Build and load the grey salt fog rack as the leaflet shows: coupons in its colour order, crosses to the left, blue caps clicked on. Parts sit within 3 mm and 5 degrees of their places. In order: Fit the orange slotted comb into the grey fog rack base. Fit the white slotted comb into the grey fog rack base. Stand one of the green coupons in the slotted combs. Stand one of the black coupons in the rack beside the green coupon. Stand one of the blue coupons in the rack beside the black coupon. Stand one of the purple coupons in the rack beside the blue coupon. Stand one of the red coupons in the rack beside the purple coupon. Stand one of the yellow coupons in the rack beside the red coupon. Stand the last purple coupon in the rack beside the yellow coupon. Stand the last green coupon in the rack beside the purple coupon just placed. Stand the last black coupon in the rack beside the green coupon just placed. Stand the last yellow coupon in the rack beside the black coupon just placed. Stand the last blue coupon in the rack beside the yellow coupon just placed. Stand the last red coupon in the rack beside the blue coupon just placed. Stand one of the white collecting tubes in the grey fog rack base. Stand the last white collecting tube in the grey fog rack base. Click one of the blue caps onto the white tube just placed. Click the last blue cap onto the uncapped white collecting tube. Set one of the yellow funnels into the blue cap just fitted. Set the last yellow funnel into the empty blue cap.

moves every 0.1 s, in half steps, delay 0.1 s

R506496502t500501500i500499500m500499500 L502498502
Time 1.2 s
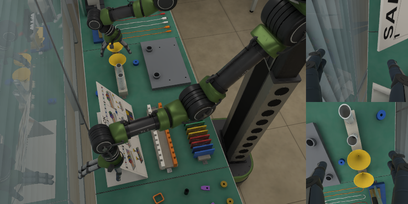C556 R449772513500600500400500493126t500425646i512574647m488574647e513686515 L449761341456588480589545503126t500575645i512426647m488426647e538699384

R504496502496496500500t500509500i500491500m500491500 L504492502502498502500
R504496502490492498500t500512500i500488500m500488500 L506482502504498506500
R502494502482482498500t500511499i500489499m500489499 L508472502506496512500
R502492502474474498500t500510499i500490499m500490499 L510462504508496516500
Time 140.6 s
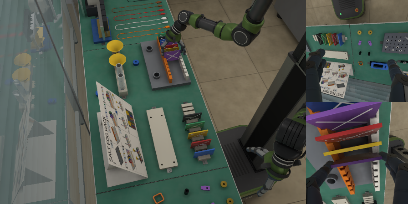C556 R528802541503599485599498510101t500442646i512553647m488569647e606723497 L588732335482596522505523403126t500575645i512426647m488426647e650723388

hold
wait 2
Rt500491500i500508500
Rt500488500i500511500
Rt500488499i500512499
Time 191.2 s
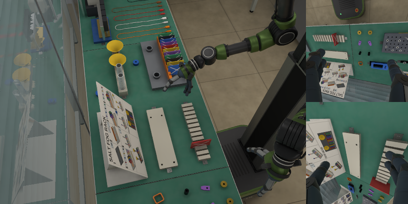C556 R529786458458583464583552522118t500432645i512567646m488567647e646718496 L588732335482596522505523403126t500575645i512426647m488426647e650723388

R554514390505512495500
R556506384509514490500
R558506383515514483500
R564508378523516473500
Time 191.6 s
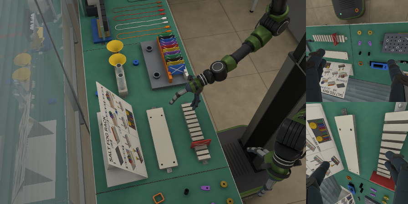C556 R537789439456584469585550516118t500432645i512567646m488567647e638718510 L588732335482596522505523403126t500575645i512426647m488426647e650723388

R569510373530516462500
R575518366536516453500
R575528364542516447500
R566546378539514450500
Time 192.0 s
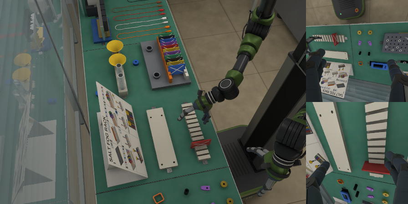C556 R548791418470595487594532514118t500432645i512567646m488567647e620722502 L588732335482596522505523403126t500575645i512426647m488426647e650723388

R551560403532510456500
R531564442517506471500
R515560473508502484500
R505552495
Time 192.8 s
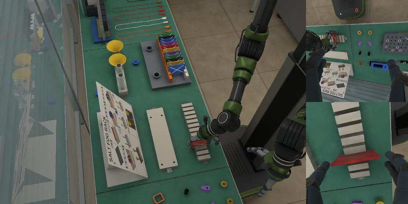C556 R559810399498600509599501511118t500432645i512567646m488567647e607721470 L588732335482596522505523403126t500575645i512426647m488426647e650723388

hold
R501500502
hold
Rt500511500i500490501m500502500
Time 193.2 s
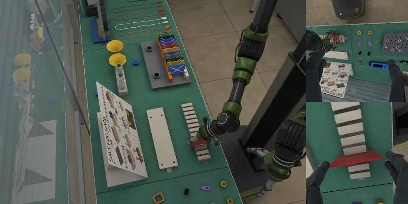C556 R559810399498600509599501511118t500432645i512567646m488567647e606721470 L588733335482596522505523403126t500575645i512426647m488426647e650723388

Ri500483502
Ri500483502
Rt500504500i500486500
Rt500504500i500484500
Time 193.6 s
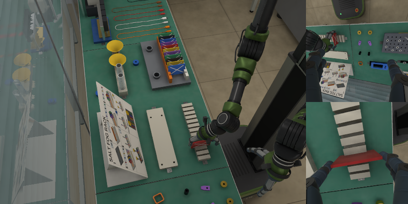C556 R559810399498600509599501511104t500441645i512554648m488569646e606721470 L588733335482596522505523403126t500575645i512426647m488426647e650723388

Rt500507500i500481499
Rt500510501i500477499
Rt500514501i500477499
Rt500517502i500477499
Rt500521502
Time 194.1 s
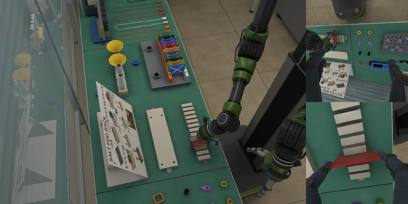C556 R559811399498600509599501511103t500440644i512551648m488569646e606721470 L588733335482596522505523403126t500575645i512426647m488426647e650723388

hold
hold
R501478502
R501454502
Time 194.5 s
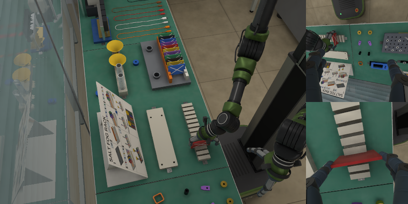C556 R559810399498600509599501511102t500442645i512553648m488569647e606721470 L588733335482596522505523403126t500575645i512426647m488426647e650723388

R501430502
R499416506498500501500
R492406523491500512500
R480404549482496524500
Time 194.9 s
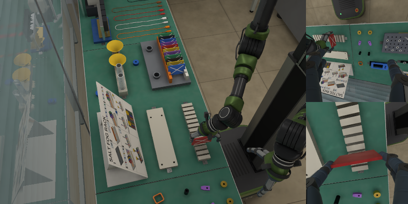C556 R559799400497600508599502511101t500442645i512553647m488569647e608722474 L588733335482596522505523403126t500575645i512426647m488426647e650723388

R466420578468490537500
R454442600459486548500
R450464611455482548500
R448476611458482545500
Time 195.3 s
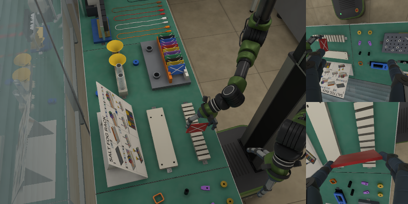C556 R552786412476596488596526513101t500443645i512553647m488569647e616723495 L588733335482596522505524403126t500575645i512426647m488426647e650723388

R449486605464480536500
R452492599470482530500
R458494595476482523500
R460496593481484518500
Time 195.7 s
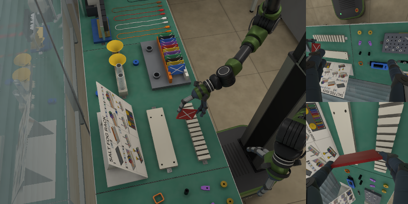C556 R541783429459584465586548515101t500443645i512553647m488569647e632719513 L588732336482596522505523403126t500575645i512426647m488426647e650723388

R460494595487486511500
R460490595493486504500
R466490593498486493500
R473496590502488482500
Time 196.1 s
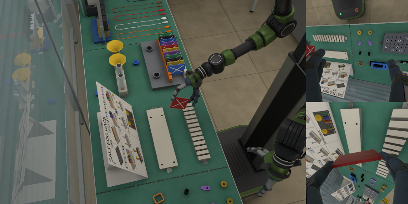C556 R534781445458579455582555519101t500443645i512553647m488569647e646716505 L588732335482596522505523403126t500575645i512426647m488426647e650723387

R480502598507488471500
R483500609511490464500
R489494627514496462500
R499490642514506462500
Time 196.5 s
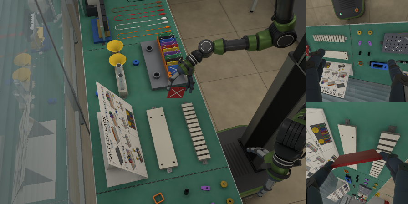C556 R530781462475586455588540527101t500443645i512553647m488569647e645718491 L588733335482596522505523403126t500575645i512426647m488426647e650723388

R510488651515514467500
R517488653515520473500
R520498651515524475500
R516508648516526477500
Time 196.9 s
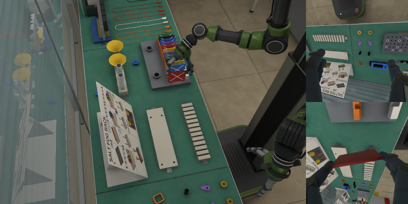C556 R532780488488592464596520521101t500443645i512553647m488569647e637720483 L588732335482596522505523403126t500575645i512426647m488426647e650723388

R514530627513522481500
R508552601513518483500
R505560563509510488500
R502554532
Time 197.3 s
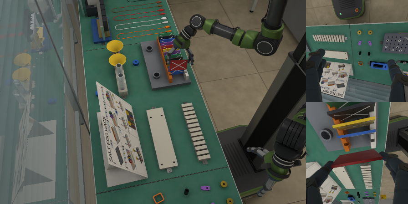C556 R535786510496596471599507509101t500443645i512553647m488569647e628722482 L588732335482596522505523403126t500575645i512426647m488426647e650723388

R501534511
hold
R500504498
hold
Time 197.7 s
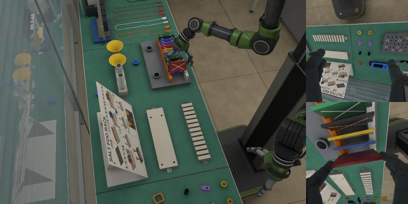C556 R535792512497596473600505508101t500443645i512553647m488569647e625722483 L588732335482596522505523403126t500575645i512426647m488426647e650723388

hold
hold
R500502500498502500500
R500508498496502499500
R501512496
